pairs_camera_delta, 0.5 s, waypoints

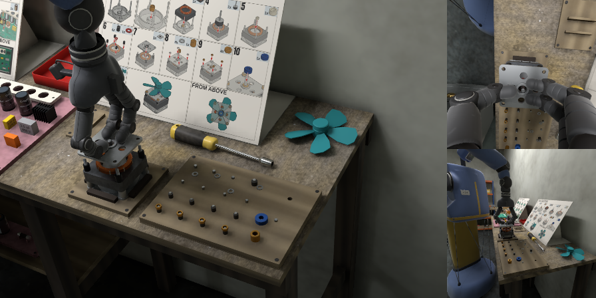R -206 -8 1142, 7 79 61, 45 -57 69, 14, tips 0 -19 158, 15 17 160, -15 17 161. Camera 766, -7 -78 -62

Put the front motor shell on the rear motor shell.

position x=+1 y=+9 z=+7 rotation rx=+0.1 ry=+0.0 rz=-0.1 grip=-14 thumb thumb_x=+0 thumb_y=+8 thumb_z=-4 index index_x=+0 index_y=-8 index_z=-4 middle middle_x=+0 middle_y=-9 middle_z=-5
